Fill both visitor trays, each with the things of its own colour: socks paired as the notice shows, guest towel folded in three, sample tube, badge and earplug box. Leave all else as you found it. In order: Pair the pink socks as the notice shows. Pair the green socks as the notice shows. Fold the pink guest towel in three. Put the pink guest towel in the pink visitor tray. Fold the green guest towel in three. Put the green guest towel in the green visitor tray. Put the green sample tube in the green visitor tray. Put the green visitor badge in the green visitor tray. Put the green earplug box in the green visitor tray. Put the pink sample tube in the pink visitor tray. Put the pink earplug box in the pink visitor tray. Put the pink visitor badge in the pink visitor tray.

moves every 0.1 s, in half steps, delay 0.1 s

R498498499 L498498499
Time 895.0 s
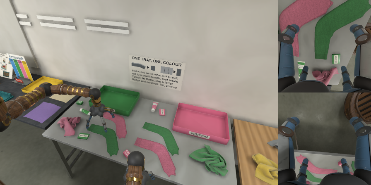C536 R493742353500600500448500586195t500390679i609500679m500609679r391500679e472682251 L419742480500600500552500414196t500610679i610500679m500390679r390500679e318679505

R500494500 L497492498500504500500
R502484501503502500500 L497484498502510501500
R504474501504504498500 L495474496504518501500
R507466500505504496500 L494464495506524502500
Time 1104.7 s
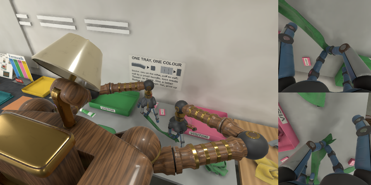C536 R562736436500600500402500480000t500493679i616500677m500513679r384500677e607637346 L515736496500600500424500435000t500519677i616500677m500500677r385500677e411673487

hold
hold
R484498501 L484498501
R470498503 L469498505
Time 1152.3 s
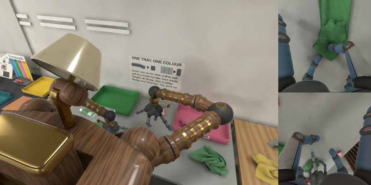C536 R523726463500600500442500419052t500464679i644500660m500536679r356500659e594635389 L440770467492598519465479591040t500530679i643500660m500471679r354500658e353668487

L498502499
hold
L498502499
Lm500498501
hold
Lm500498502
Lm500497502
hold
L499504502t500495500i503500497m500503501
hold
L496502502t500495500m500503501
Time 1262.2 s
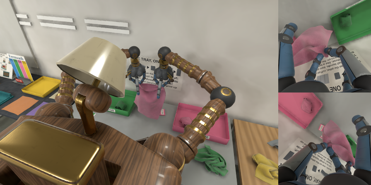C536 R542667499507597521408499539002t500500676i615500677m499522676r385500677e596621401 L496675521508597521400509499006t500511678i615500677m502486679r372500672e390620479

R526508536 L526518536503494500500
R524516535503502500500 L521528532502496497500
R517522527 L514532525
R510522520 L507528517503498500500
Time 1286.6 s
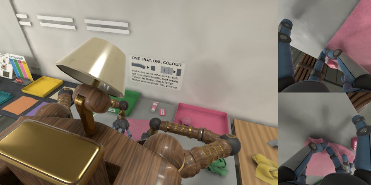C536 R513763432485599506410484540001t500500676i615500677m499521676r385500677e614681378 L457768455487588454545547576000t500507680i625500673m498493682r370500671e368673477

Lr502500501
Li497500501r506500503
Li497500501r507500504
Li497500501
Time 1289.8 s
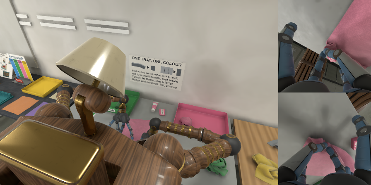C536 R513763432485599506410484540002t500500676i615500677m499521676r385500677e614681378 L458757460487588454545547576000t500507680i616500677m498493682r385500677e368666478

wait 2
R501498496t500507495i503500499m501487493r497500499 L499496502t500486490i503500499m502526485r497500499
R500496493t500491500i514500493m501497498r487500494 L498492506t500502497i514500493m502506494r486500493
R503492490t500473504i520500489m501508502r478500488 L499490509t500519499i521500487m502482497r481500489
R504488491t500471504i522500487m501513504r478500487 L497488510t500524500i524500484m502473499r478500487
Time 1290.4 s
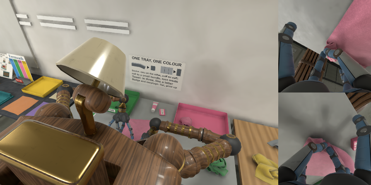C536 R513763431485599506410484540002t500499676i619500676m499521675r381500675e614680378 L458756461487588454545547576000t500509679i619500676m498493683r381500676e368666478

R505484494t500479501i518500487m500514504r484500489 L498486513t500526500i518500487m502467499r482500487
R504482495t500487500i513500490m500508502r488500490 L497486515t500513500i512500491m501481499r488500491
R504482498t500494500 L497488515t500504500m500494499r493500494
R503484500r495500496 L497488515t500499500m500501499
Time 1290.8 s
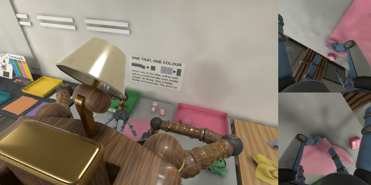C536 R514760430485599506410484540043t500470678i643500661m500533679r359500662e615679376 L458753464487588454545547576051t500535679i644500659m500465680r358500661e367665478

R503484500t500499500 L497486515t500498500r498500498e503490502
R504482498 L498486513e505484504
R502486497 L499490509e508494503
R501492498 L498494503
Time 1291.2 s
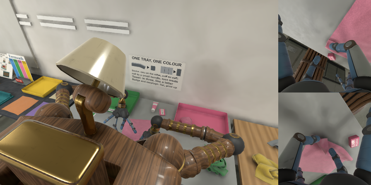C536 R515756430485599506410484540048t500466679i646500657m500534679r354500657e616676376 L457751468487588454545547576049t500534679i646500658m500466679r354500658e367662478

hold
hold
hold
R503492507500498497500 L502498504502494501500
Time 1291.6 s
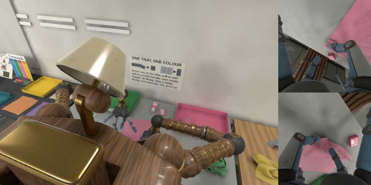C536 R515755430485599506410484540048t500466679i646500657m500534679r354500657e616676376 L457750469487588454545547576048t500534679i646500658m500466679r354500657e367662478

R505484516497496493500 L505498511505488504500
R507478525497496490500 L505496516508480503500
R512474531497496488500 L508496520508476503500
R513470537498496489500 L507494525509472504500e497484500
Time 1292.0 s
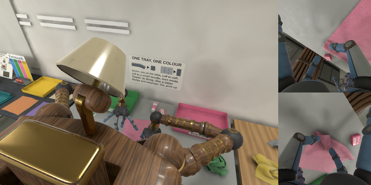C536 R517752434490599503408490538048t500466679i646500657m500534679r354500657e614672381 L458750472490589456534545583048t500534679i646500658m500466679r354500657e367661478

R514470542497496490500e486462537 L508494526511470505500
R513476544496494492500e479468539 L510494524511470505500
R513482547499494492500e480478535 L510494524512470504500
R513492551500496493500e483484530 L508494526512470504500
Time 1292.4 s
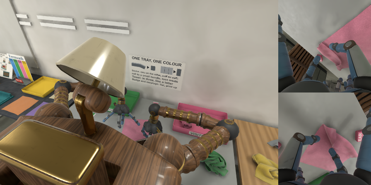C536 R520746444497600500406497534048t500466679i646500657m500534679r354500657e611664389 L460749478496592461513539591048t500534679i646500658m500466679r354500657e366658478

R511496553499498494500 L508494526511470505500
R511498553500498497500 L510494527509470504500
R513500551 L511496525510470503500
R511502550503498500500 L510496524512470504500
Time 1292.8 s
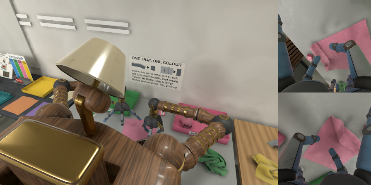C536 R523746456500600499405500532048t500466679i646500657m500534679r354500657e607662395 L463748485501595468489532594048t500534679i646500658m500466679r354500657e366655478

R511502550e481500523 L510494524511470505500
R511500550500498500500e481498523 L508492526511470505500
R510500551e481500523 L510494527511470505500
R511502553503498500500 L511496525511470505500
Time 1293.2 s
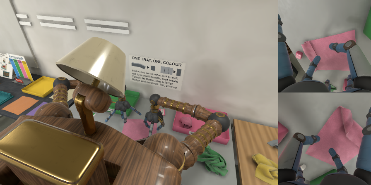C536 R525746468500600499405500530048t500466679i646500657m500534679r354500657e603662400 L465747491503597477466523591048t500534679i646500658m500466679r354500657e366652478

R513502551 L512496524512470504500
R511500550 L511492525512470504500e518484506
R511500550503498500500 L510494524511470505500e523478506
R511500553 L511494525511470505500
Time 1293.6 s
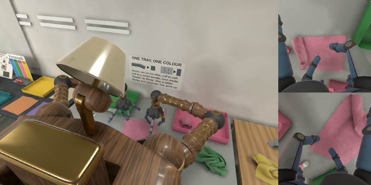C536 R528747480500600499404500529048t500466679i646500657m500534679r354500657e600662404 L468747498504599486444514582048t500534679i646500658m500466679r354500657e368648479

R511500553e473504527 L511494525511470505500
R510500551500498500500e474496526 L511494525511470505500
R512500548 L510496524511472505500
R510500544503498500500 L509494521509476504500
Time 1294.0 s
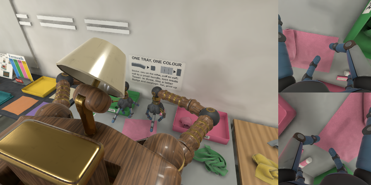C536 R531747492500600499404500528048t500466679i646500657m500534679r354500657e594662410 L470746504502600494426505567048t500534679i646500658m500466679r354500657e373644480

R509498536 L510492517509478501500
R506500526 L506496512506482502500
R504498518 L504498508505490504500
R501498508 L502498504503496502500
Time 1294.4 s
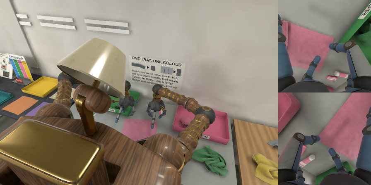C536 R532748500500600499404500527048t500466679i646500657m500534679r354500657e590663413 L472745509500600499417501555048t500534679i646500658m500466679r354500657e376642481

hold
L501498496501500498500
hold
hold
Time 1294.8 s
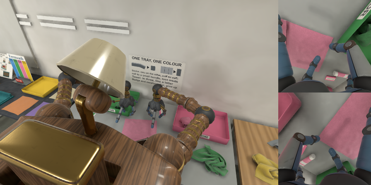C536 R532748501500600500404500527048t500466679i646500657m500534679r354500657e590663414 L472745509500600500416500554048t500534679i646500658m500466679r354500657e376642481

R499506502 L502506501500498500500
R498512506 L502514504500496500500e514510505
R496520512500502500500 L501524506500496500500e514512505
R495524516500504500500 L501530508500494500500
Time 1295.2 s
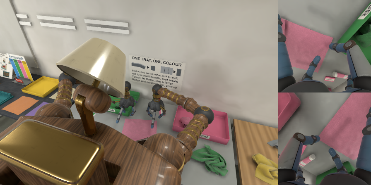C536 R532749502500600500404500527048t500466679i646500657m500534679r354500657e589664414 L472748510500600500415500553048t500534679i646500658m500466679r354500657e377643481

R495530516500504500500 L502534511500494500500
R494532518501504498500 L502536511500494500500
R494534515 L501538508500494500500
R495534511500502500500e475520514 L501538506
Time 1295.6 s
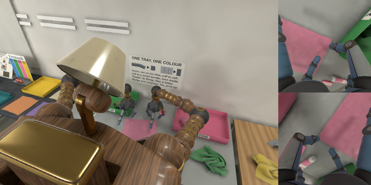C536 R531757507500600500405501530048t500466679i646500657m500534679r354500657e584668418 L472756513500600499413500549048t500534679i646500658m500466679r354500657e379648482

R497536508502502501500e480520510 L500538503502496501500
R499536504503502500500e485520507 L500538500
R498534499 L501534498
R498528499 L501528498
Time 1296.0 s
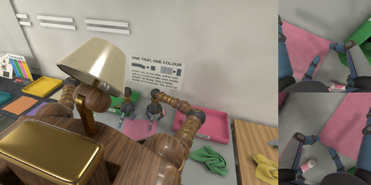C536 R530765509500600500405500532048t500466679i646500657m500534679r354500657e581672419 L473765514499600499412500547048t500534679i646500658m500466679r354500657e381653483

R500520497 L498520499e509516501
R500514497 L498514499e509510501
L500506497e509506501
hold
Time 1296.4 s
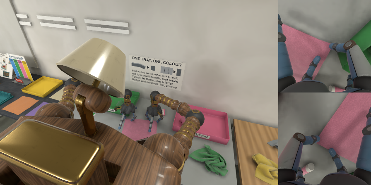C536 R530770509501600500405501532048t500466679i646500657m500534679r354500657e580675419 L472770514499600500412500547048t500534679i646500658m500466679r354500657e382656483

hold
hold
R500500497 L502500497
R498504499 L504504495
R497506500 L505506496
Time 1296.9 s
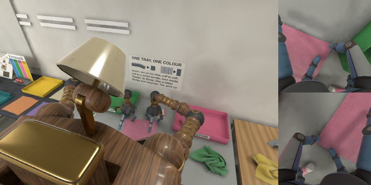C536 R530770509501600500405500532048t500466679i646500657m500534679r354500657e580675419 L472770514499600500412500547048t500534679i646500658m500466679r354500657e382656483

R496506499 L504506498
R497506498 L502504497
R500506497 L501504496
hold
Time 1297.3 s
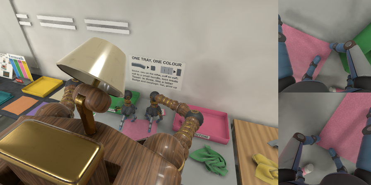C536 R529771509500600500405500532046t500466679i646500657m500532678r354500657e579676420 L473771513499600500412500547048t500534679i646500658m500466679r354500657e383658483

L501504498
Rm499503502
hold
hold
Rm499504502 Lm501498501
Lt500501501m501498502
Rm499505503
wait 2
Rt500500501 Lt500501500m501497501
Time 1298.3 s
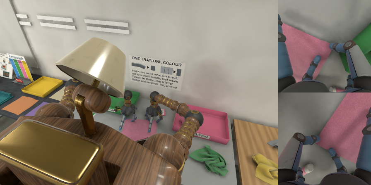C536 R529771509500600500405500532046t500466679i646500657m500532679r354500657e579676420 L473771513500600500411500546047t500534679i646500658m500468679r354500657e383658483

R500504497t500505500m500497501 Lt500495500m500504501
R497504498m500496500 L502504497m500505500
R496504499t500506500m500495500 L504502495t500495500
R496504499t500505500m500495500 L504504495500500500500t500495500m500505500
R497504498t500505500 L505502496t500495500m500504500
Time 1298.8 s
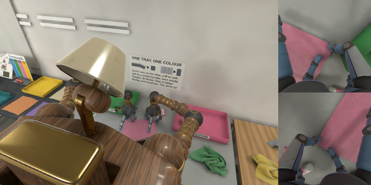C536 R528771509500600500405500532035t500472679i646500657m500527678r354500657e578676420 L474771513500600500411500547036t500528679i646500658m500472678r354500657e383658483

R497504498t500505500m500497501 L506502495t500495500m500504500
R496502499t500505500m500497501 L506502495t500495500m500504500
R494502498t500505500m500497501 L504502495t500496500m500504501
R494504498t500505500m499496501 L504502495t500496500m500503501
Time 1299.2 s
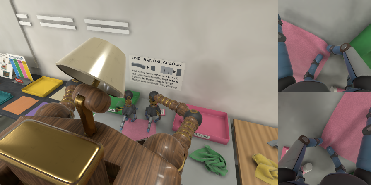C536 R527771510500600500405500532024t500478679i646500657m501522678r354500657e577676421 L475771512500600500411500547024t500522679i646500658m500478678r354500657e384658483

R494504498t500505500m500496501 L505502496t500496501m500504501
R496504499t500505500m500496501 L505502496t500496500m500504500
R496504499t500505500m500496501 L505502496t500496500m500504500
R497504498t500505500m500496501 L504502495t500495500m500504500
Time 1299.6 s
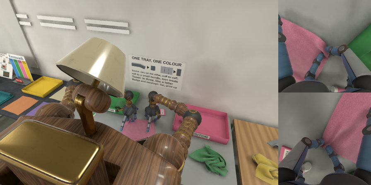C536 R526771510500600500405500532012t500484679i646500657m500516678r354500657e577676421 L476771512500600500412500547014t500516679i646500658m500483678r354500657e385658483

R497504498t500505500m500496501 L504502495m500504501
R497504498t500506499m500495500 L504502495t500496501m500504501
Rt500506500m499495500 L502502497t500496500m500504500
Rt500501499 Lt500495500m500505500
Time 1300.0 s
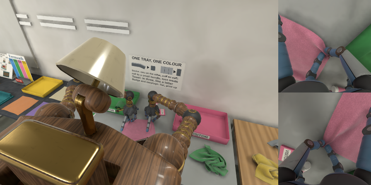C536 R525771511500600500405500532004t500488680i646500657m501512679r354500657e576676422 L477771511500600500411500547005t500512679i646500658m500488679r354500657e386658483

Rt500508496i498500501m499490495r501500501 Lt500500499m500506500
R500506497t500515491i495500505m499481488r505500504 Lt500495498m500505498
R501504496t500520489i493500506m499475484r509500507 L500504500t500488494i495500504m500514492r504500504
R501504496i492500506r508500507 Lt500481490i493500506m500521486r507500506
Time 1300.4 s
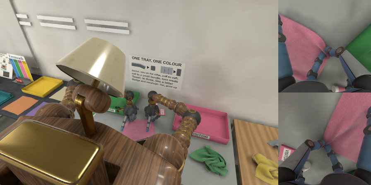C536 R525771511500600500405500532002t500489680i643500660m501511679r357500660e576676422 L477771511500600500412500547003t500512680i646500658m500490680r354500657e386658483

Ri492500506r508500506 L498502499t500480489i492500506m500524484r508500506
Ri492500506r508500506 Li492500506r508500506
Ri492500505r509500507 Li492500506r508500506
Ri492500505 Li492500505r508500505
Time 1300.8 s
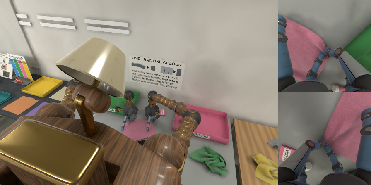C536 R525771511501600500405500532001t500490680i634500667m501511680r369500670e576676422 L477771511500600500412500547002t500510680i636500665m500489680r363500665e385658483

Ri492500505 Li492500505r508500505
Ri492500505 Li492500505r508500505
R501502496i491500505 L500500497i492500505r508500505
R499496494r501500500 L500494497i491500505r508500505
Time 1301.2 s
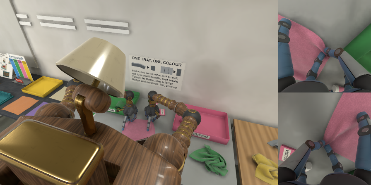C536 R525771510501600500405500532001t500490680i624500673m501511680r370500671e576676422 L477771511500600500412500547002t500510680i627500671m500489680r372500671e385658483

R499488494i495500502 L501486496i491500504r509500504
R499478494i496500502r502500501 L501478496i493500503m500525484r507500504
R500470493i496500501r505500503 L500472493i495500502r506500503
R500468490r506500504 L499468492
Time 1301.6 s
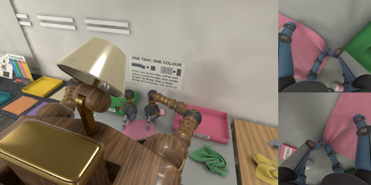C536 R525767510500600500405500532001t500490680i618500676m501511680r372500671e577675422 L477768511500600500411500547002t500510680i617500676m500489680r382500676e385657483

R498468489r505500503 L499468492
R499468487 L501470491e502484501
R499470484r500500499e502496501 L503472490e504482501
R501472481r500500499e508482499 L501472488
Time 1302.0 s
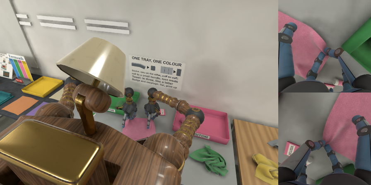C536 R525760508501600500405500532001t500490680i615500677m501511680r378500675e579672420 L477761509500600500411500547002t500510680i616500677m500489680r384500677e383653483

R500474480r501500500 L501470486
R500472480r505500502 L501470486
R500474480r506500503 L501472488
R502478484 L500478490
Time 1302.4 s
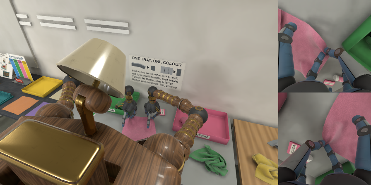C536 R524755504501600501405500532001t500490680i615500677m501511680r380500675e583668419 L477755507500600500411500547002t500510680i616500677m500489680r384500677e382649483

R499482487r503500501 L500482493e504490501
R500486490 L500486493
R500492493 L500490493
hold
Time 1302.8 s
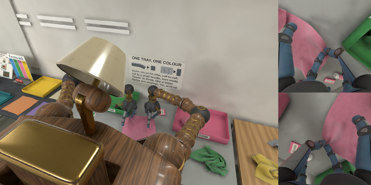C536 R524751502501600500405500532001t500490680i615500677m501511680r385500677e585665417 L477751505500600500411500547002t500510680i616500677m500489680r384500677e381646482

hold
hold
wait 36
R501490491 L502490494
R502480484502502501500 L503480490503500500500
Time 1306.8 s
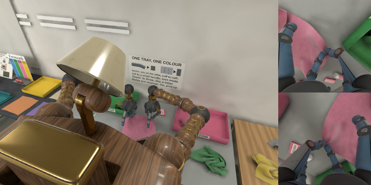C536 R524751501501600500405500532001t500490680i615500677m500511680r385500677e585666417 L477751505500600500411500547002t500510680i616500677m500489680r384500677e381646482

R504470478503504500500 L505470484503502500500
R506466472503504500500 L505464479503504500500
R505462469503504500500 L508458476503504500500e504474498
R506458467503504500500 L508454476504504498500e502470497
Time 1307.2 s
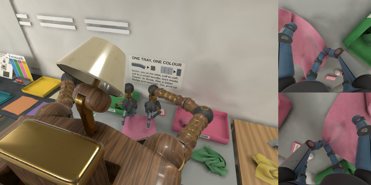C536 R525746497501600502406500534001t500490680i615500677m500511680r385500677e589663414 L478746502500600502412500548002t500510680i616500677m499489680r384500677e380642482

R506456467503504500500 L508454476504504498500
R506458467503504500500 L508456476503504500500
R505458469503504500500e519472484 L508456476503504500500
R505458469501506498500e515472486 L508456476503504500500e505474496
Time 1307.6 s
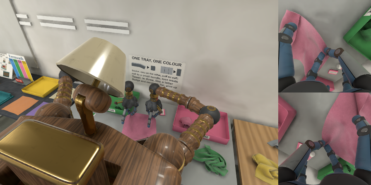C536 R526737491501600505407499537001t500490680i615500677m501511680r385500677e595659409 L480736498502600505414499550002t500510680i616500677m499489680r384500677e379635481

R503456468501504498500e515480486 L506454477503504500500e505468496
R505456469503504500500e516480485 L507452480504504498500
R505458469503504500500e515480483 L505456479504504498500
R506454472503504500500e515478483 L506452482
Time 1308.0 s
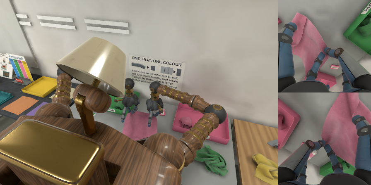C536 R527727484503600508408499540001t500490680i615500677m501511680r385500677e599652405 L481726493503600507415498553002t500510680i616500677m499489680r384500677e379628479

R504454474503504500500e509476487 L506452482503502500500
R504452478503504500500 L508450486504504501500
R504452478503504500500 L507452487503504500500
R504450481503504500500 L507450490503504500500e504474495
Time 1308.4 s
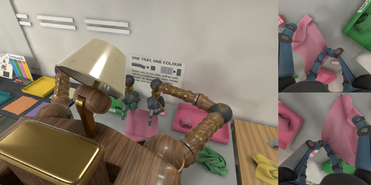C536 R528717479503599510410499543001t500490680i615500677m501510680r385500677e603646401 L482716490504599511416497555002t500510680i616500677m499489680r384500677e378622477

R505450484503504500500 L506450492503504500500e504476495
R503450485503504500500 L506450492504502498500e500498500
R502450487 L504450495504502498500e495516504
R503448490503502500500 L502450497503502500500e500508503
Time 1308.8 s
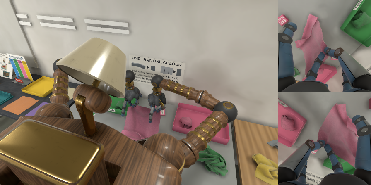C536 R529707475504599513411498546001t500490680i615500677m501510680r385500677e605640397 L484704488505599513418497557002t500510680i616500677m499489680r384500677e378617476

R505450489504504498500 L505452496504502501500
R505448489504504498500 L506452495504502501500e506500502
R504448488503502500500 L506450495503502500500e504518508
R503448490503502500500 L506450499503502500500e506508505
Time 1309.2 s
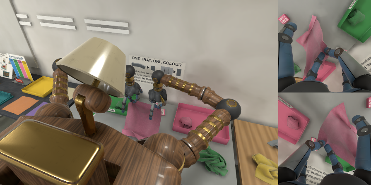C536 R530695473505599516412497548001t500490680i615500677m501510680r385500677e606634395 L485694488506599516419495558002t500510680i616500677m499489680r384500677e377617475

R504448495 L506452505503502500500e508490499
R506448499503502500500 L508450506503502500500
R509450504504502498500 L509452511503502500500
R510452510504502498500 L511456515504502498500e514504505
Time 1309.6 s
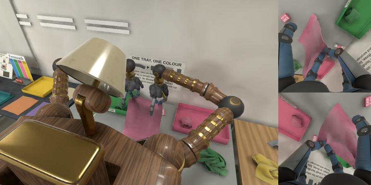C536 R531684473506598518413496549001t500490680i615500677m501510680r385500677e606628392 L487683489507598518420495560002t500510680i616500677m499489680r384500677e378616475

R510456520503502500500 L511460523e518522513
R511458525501502498500 L513462527503500500500e522516511
R512462531501502498500 L512466531504500501500
R514466532503502500500 L513466534
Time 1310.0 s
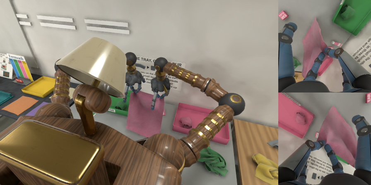C536 R534674477507598520414496550001t500490680i615500677m501510680r385500677e604623393 L490674494508598519420495560002t500510680i616500677m499489680r384500677e381617476

R514466532504500498500e486486512 L514468532503500500500
R513468534504500498500e483482513 L515470531504500498500
R512472531 L512472528
R510476524503500500500 L508476523
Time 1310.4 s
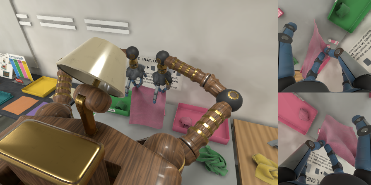C536 R538667485508597521414496551001t500490680i615500677m501510680r385500677e601619395 L493667502508597521420494560002t500510680i616500677m499489680r384500677e385615476

R506480519 L507482517503500500500
R505486514 L505486511
L501492506
hold
